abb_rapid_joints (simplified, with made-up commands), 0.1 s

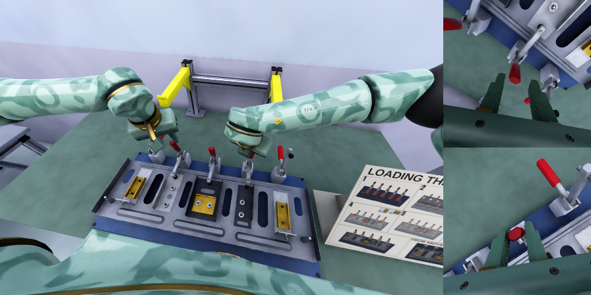R joints 104 10 -110 109 -144 104 92, 451 -37 192, 42 -20 -88, -38 -92 2, 23. L joints 96 61 -91 133 -137 101 -115, 405 234 232, 27 -1 -96, -38 92 -11, 36. Torso joints 360. Base. Head 10 52. Camera 132 14 589, 61 11 -79, 17 -98 0
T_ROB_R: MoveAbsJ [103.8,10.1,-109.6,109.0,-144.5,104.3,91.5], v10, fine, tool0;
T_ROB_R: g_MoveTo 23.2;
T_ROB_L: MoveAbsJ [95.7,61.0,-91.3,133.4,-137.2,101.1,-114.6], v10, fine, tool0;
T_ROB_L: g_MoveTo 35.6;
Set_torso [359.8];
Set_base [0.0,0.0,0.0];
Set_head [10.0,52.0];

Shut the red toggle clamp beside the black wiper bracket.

T_ROB_R: MoveAbsJ [101.9,13.7,-108.7,117.6,-149.3,103.7,100.3], v400, fine, tool0;
T_ROB_R: g_MoveTo 0.3;
T_ROB_L: MoveAbsJ [95.9,60.7,-91.4,133.4,-137.3,101.4,-114.5], v20, fine, tool0;
Set_base [0.0,-0.1,0.0];
